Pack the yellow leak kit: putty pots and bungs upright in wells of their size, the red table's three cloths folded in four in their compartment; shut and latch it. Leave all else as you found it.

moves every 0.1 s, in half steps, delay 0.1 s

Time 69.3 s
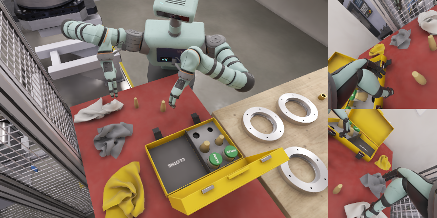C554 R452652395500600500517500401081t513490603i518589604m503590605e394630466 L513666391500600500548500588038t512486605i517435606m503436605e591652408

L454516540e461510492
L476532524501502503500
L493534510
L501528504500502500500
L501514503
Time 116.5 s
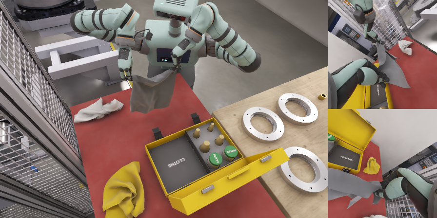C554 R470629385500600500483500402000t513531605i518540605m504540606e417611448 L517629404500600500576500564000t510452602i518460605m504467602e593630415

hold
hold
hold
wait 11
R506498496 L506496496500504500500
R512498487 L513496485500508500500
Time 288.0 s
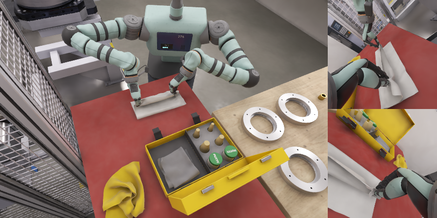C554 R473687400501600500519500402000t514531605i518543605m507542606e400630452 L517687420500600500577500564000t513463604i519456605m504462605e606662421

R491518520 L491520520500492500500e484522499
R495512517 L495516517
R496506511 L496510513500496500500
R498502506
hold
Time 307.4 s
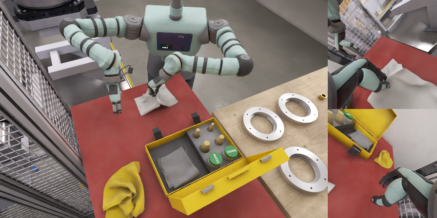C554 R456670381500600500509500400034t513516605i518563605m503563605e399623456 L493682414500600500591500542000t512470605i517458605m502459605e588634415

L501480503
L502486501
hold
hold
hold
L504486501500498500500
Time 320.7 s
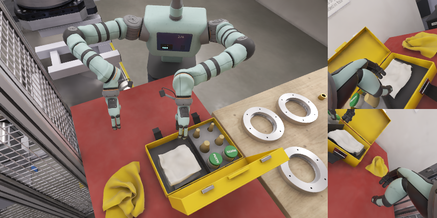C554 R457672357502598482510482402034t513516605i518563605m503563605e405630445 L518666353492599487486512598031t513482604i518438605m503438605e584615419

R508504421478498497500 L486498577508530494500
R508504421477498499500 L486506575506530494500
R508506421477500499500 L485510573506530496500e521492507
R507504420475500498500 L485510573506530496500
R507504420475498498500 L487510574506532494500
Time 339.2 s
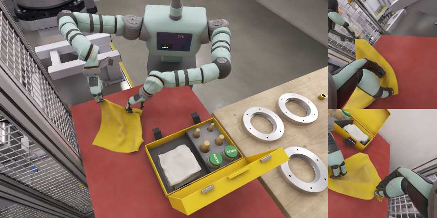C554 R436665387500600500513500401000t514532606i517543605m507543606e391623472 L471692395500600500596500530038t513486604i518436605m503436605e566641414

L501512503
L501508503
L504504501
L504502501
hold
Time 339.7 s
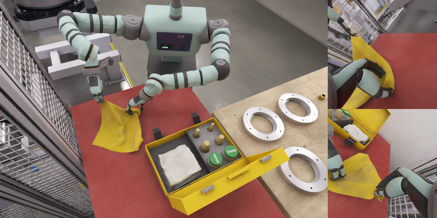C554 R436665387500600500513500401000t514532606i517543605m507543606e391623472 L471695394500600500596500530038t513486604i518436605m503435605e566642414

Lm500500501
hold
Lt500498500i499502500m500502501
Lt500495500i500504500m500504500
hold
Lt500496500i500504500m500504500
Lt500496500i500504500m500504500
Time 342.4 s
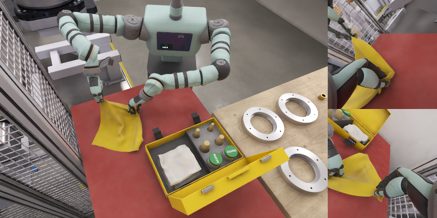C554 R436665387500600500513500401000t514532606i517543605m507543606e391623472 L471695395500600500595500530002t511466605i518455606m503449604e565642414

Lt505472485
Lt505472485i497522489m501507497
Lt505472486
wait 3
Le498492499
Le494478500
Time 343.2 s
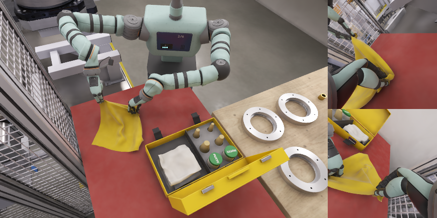C554 R436665387500600500513500401000t514532606i517543605m507543606e391623472 L471695395500600500595500530000t511464605i519456606m504451604e565641414

Le493474502
L505496504e495474503
R501494503 L507484504500496500500e499476502
R501492503 L510468507500494500500
R503490503 L513456511500492500500
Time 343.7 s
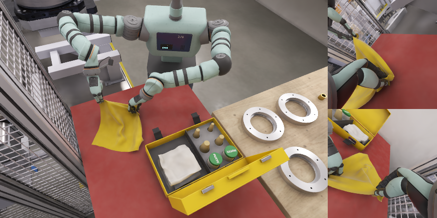C554 R436665387500600500513500401000t514532606i517543605m507543606e391623472 L472692395500600500595500532000t510463604i519456606m504451604e566633415

R505488504 L515446513500488500500
R504486506 L517438514500486500500
R504482506498502499500 L519436514500484500500
R506476508 L520438517501482498500i497520490
R508472509 L522438517501482498500
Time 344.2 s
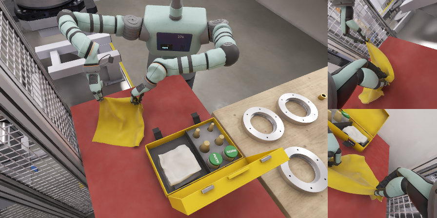C554 R437661388501600500512499401000t514532606i517543605m507543606e391622472 L476676398500600500589500545000t509463604i518457606m504451604e570620417

R510470509500502500500e505486497 L524438518500482500500
R510468509 L524438518500482500500
R509468511499502502500 L524438518502482501500
R509470511 L523440520502482501500
R510468509500502500500 L523438520500480500500
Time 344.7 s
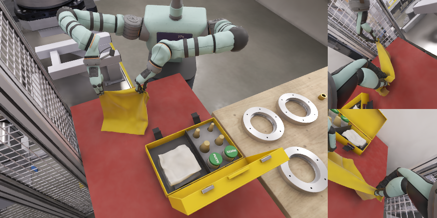C554 R439653390500600499510499401000t514532606i517543605m507543606e392619473 L482660403499600500580500560000t509463604i518457606m504451604e575605422

R513466512 L525438521501480498500e511446531
R516464516 L526442523501482498500
R519460519 L527444527500484500500
R522458522 L528444530500484500500
R526456523 L530446531501484498500
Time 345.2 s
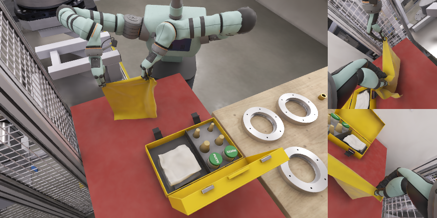C554 R443644394500600499509499400000t514532606i517543605m507543606e393617473 L488645409499600500569500573000t509463604i518457606m504451604e579592431

R528454524 L530448533501484498500
R531456527 L533452536501484498500
R535460528 L537456537501486498500
R540468532502498501500 L542464541501488498500
R546476534502496501500 L545474542501488498500
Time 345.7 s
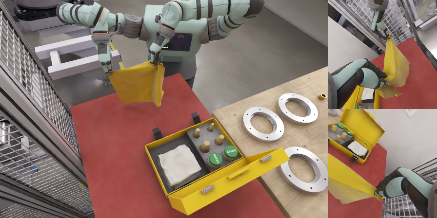C554 R451634401500600500510500401000t514532606i517543605m507543606e395613471 L497633419500600500558500582000t509462604i519456606m504450604e586582442

R550484535500494500500 L549482543500488500500
R552492535500492500500 L551490546500490500500
R548496532500492500500 L545494542501492498500e534484538
R540496527500494500500 L540496534501494498500e528486536
R529496522500496500500 L531496527501496498500e522490528
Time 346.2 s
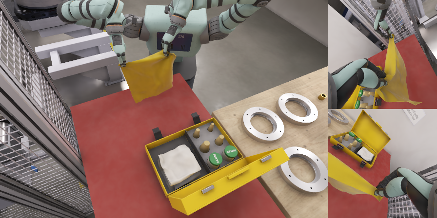C554 R464632410500600500516500401000t514532606i517543605m507543606e398611467 L509631429500600500550500587000t509462604i519456606m504450604e596577452

R522496516500496500500 L522496522501496498500e516490522
R514498509 L514498515e508494513
R507498504 Le504498506
hold
hold
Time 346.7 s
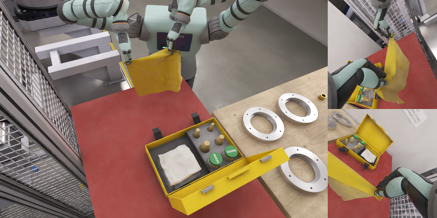C554 R467632412500600500518500402000t514532606i517542605m507543606e399610466 L512631432501600500548500588000t509462604i519456606m504450604e598575456

hold
hold
hold
hold
hold
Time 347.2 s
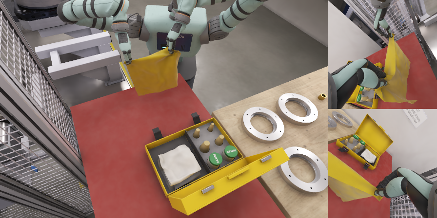C554 R467632412500600500518500402000t514532606i517542605m507543606e399610466 L512631432501600500548500588000t509462604i519456606m504450604e598575456

hold
hold
hold
hold
hold
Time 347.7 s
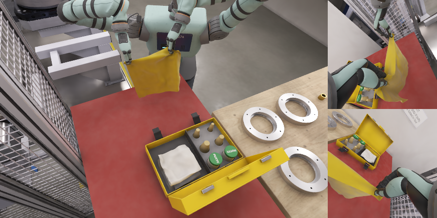C554 R467632412500600500518500402000t514532606i517542605m507543606e399610466 L512631432501600500548500588000t509462604i519456606m504450604e598575456

hold
hold
hold
hold
hold
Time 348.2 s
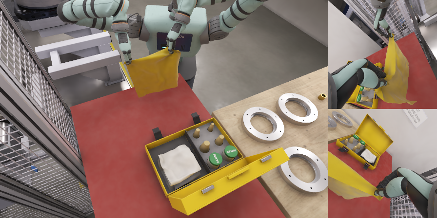C554 R467632412500600500518500402000t514532606i517542605m507543606e399610466 L512631432501600500548500588000t509462604i519456606m504450604e598575456

hold
hold
hold
hold
hold
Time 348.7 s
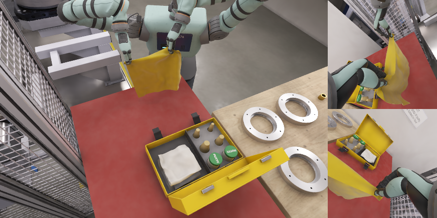C554 R467632412500600500518500402000t514532606i517542605m507543606e399610466 L512631432501600500548500588000t509462604i519456606m504450604e598575456

hold
hold
hold
hold
hold
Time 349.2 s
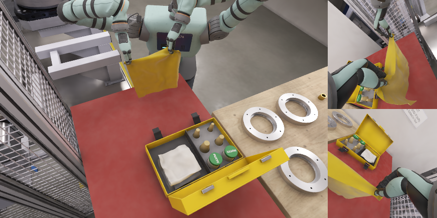C554 R467632412500600500518500402000t514532606i517542605m507543606e399610466 L512631432501600500548500588000t509462604i519456606m504450604e598575456

hold
hold
hold
hold
hold
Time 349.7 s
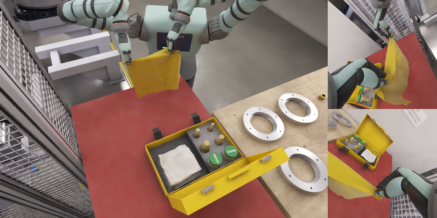C554 R467632412500600500518500402000t514532606i517542605m507543606e399610466 L512631432501600500548500588000t509462604i519456606m504450604e598575456

hold
hold
hold
hold
hold
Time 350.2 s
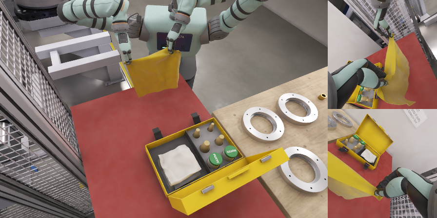C554 R467632412500600500518500402000t514532606i517542605m507543606e399610466 L512631432501600500548500588000t509462604i519456606m504450604e598575456

hold
hold
hold
hold
R498498499 L500502500500494500500
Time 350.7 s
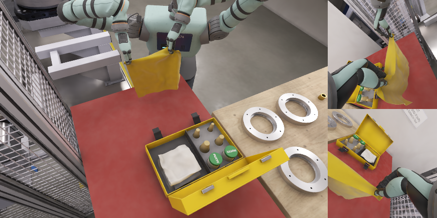C554 R467632412500600500518500402000t514532606i517542605m507543606e399610466 L512631432501600500548500588000t509462604i519456606m504450604e598575456

R495500496 L497508497500488500500e487500489
R492502493 L492514498500484500500e479502481
R490502491 L489520494500478500500e469502480
R488502490 L487524494500472500500e460502481
R487502489 L485526493500470500500e455502482
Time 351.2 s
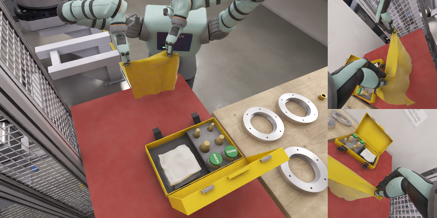C554 R465633410500600500518500402000t514532606i517542605m507543606e398611467 L510636430501600501532499595000t509462604i519456606m504450604e591575453

R488500490 L487524494500474500500e460504481
R492500493t503532484 L489520496498478499500e464506480
R496500494 L492514498497482501500e474508481
R497500497 L496510499499488502500e483508486
L500504500500494500500e492506491
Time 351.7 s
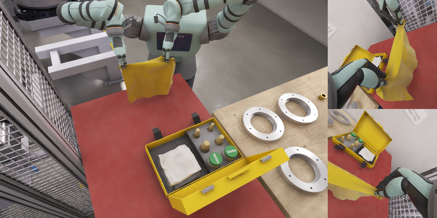C554 R462634408500600500518500402000t513532606i517542605m507543605e397612467 L507641429500600500513500599000t509462604i519456606m504450604e582576449

R502496501
hold
hold
hold
hold
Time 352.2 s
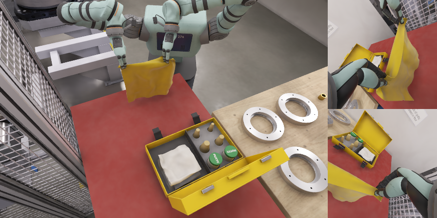C554 R462634407500600500518500402000t513532606i517542605m507543605e397612467 L507641429501600500512500599000t509462604i519456606m504450604e582576449

hold
hold
hold
hold
hold
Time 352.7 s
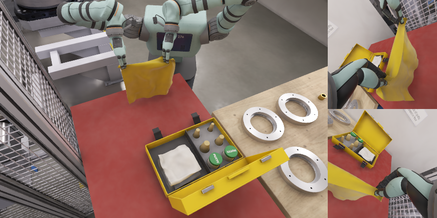C554 R462634407500600500518500402000t513532606i517542605m507543605e397612467 L507641429501600500512500599000t509462604i519456606m504450604e582576449

hold
hold
hold
hold
hold
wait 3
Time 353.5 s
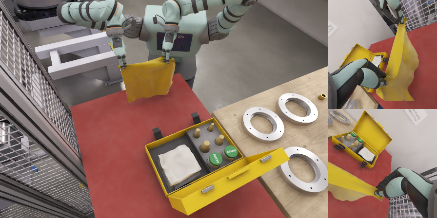C554 R462634407500600500518500402000t513532606i517542605m507543605e397612467 L507641429501600500512500599000t509462604i519456606m504450604e582576449

hold
hold
hold
hold
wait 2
R503502497 L505506497
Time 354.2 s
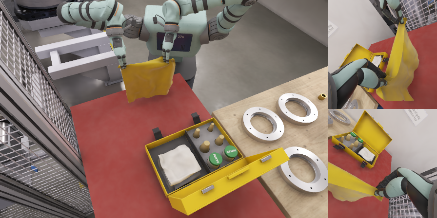C554 R462634407500600500518500402000t513532606i517542605m507543605e397612467 L507641429501600500512500599000t509462604i519456606m504450604e582576449

R507510492 L509512490
R509516484 L512518481
R514520477 L517522474
R518522470 L520522469
R520520464 L522522463
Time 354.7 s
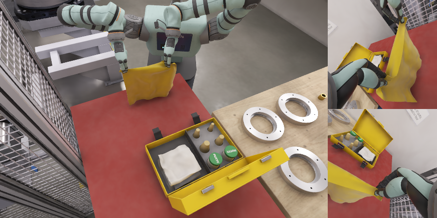C554 R464638403500600500518500402000t513532606i517542605m507543605e399613462 L509646424501600500512500599000t509462604i519456606m504450604e584580444

R522520463 L523522461
R522522463 L522524463
R520524462 L522526465
R520528464 L522528465
R519530466 L522530465
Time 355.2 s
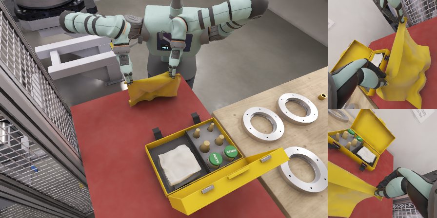C554 R470645392500600500518500402000t513532606i517542605m507543605e404616453 L514653413501600501512499599000t509462604i519456606m504450604e589586438

R519530468 L521532467
R519530466 L520534469
R519532468 L521534467
R519530468 L521532467
R519530468 L521532467
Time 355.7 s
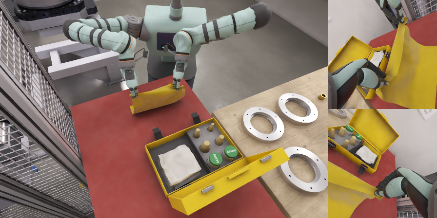C554 R475654383500600500518500402000t513532606i517542605m507543605e408620445 L520662403501600501512499599000t509462604i519456606m504450604e593594432

R519530466 L519532466
R519532466 L519532468
R517532468 L520532469
R516530469 L520532469
R515526471 L518528470
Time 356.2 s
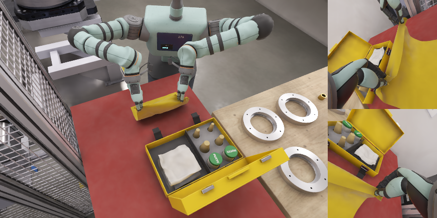C554 R480663373500600500518500402000t513532606i517542605m507543605e414625438 L524671394501600501512499599000t509462604i519456606m504450604e597602428

R514520477 L514522475
R509514484 L511516485
R506510489 L507512490
L506506496
hold
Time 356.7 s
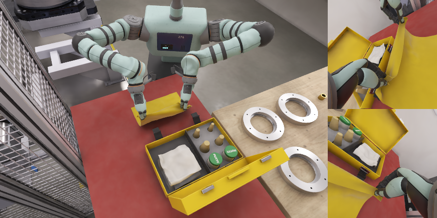C554 R483668368500600500518500402000t513532606i517542605m507543605e417627435 L527677389501600501512499599000t509462604i519456606m504450604e599606426

hold
hold
R498504506 L498504506
R495510509 L497510510
R493516515 L495516515
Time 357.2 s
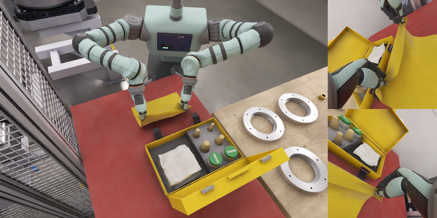C554 R482670369500600500518500402000t513532606i517542605m507543605e417628435 L527678389500600500512500599000t509462604i519456606m504450604e598606426

R491518522 L493518521
R486514531 L492512525
R482508538 L491506529
R481506540 L488502532
R481506540 L488502532
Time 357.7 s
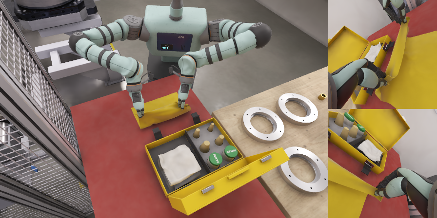C554 R479674377500600499518499402000t513532606i517542605m507543605e410629440 L524681396500600500512500599000t509462604i519456606m504450604e595606425

R481508540 L488502530
R483512539 L488504530
R484514537 L488506530
R484516537 L488510530
R484518537 L489510528
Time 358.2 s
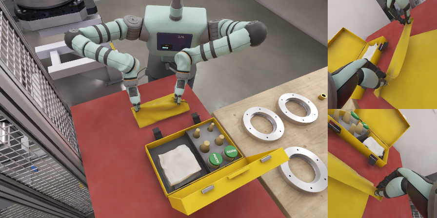C554 R474678387500600499518499402000t513532606i517542605m507543605e404630446 L521683403500600500512500599000t509462604i519456606m504450604e590604425

R485520535 L489510528
R485522535 L489510528
R485522533 L491512529
R489522528 L492512525
R493518523 L493510521
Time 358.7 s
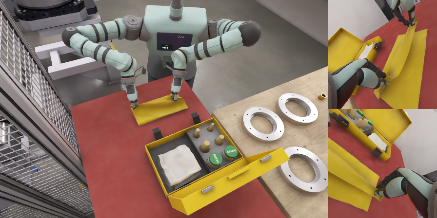C554 R470684395500600499518499402000t513532606i517542605m507543605e399632452 L517686410501600500512500599000t509462604i519456606m504450604e584604424

R495514517 L495506515
R496510511 L496504511
R498504508
hold
hold
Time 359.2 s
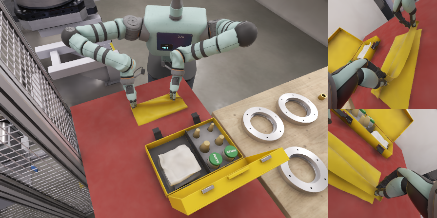C554 R469687397500600500518500402000t513532606i517542605m507543605e398632453 L516688412501600500512500599000t509462604i519456606m504450604e581604423

hold
R501502503 L503502503
R501506503 L503506505
R501508504 L500510506
R503512505 L500512506
R503512505 L502512507
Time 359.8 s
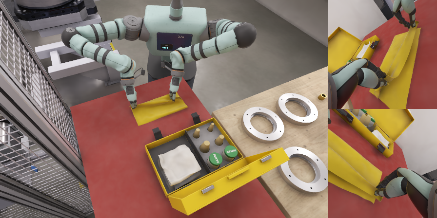C554 R469690398500600500518500402000t513532606i517542605m507543605e398634453 L516690413501600500512500599000t509462604i519456606m504450604e580605423

R503512505 L502512507
R501508503 L503508505
R501504503 L503506505
hold
hold
